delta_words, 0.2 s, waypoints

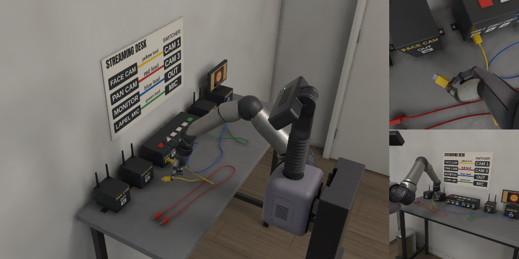R -82 1100 1274, -27 67 -69, -2 71 70, 0, tips 18 41 101, 17 55 105, 4 34 54, -8 32 49. Base. Camera 1164, 0 56 83, 100 0 0

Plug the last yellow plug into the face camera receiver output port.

R left 13 down 8 near 1 tipnear 6 cw 12 open 1t501507497i500492497m500500500r500500500 B500500500
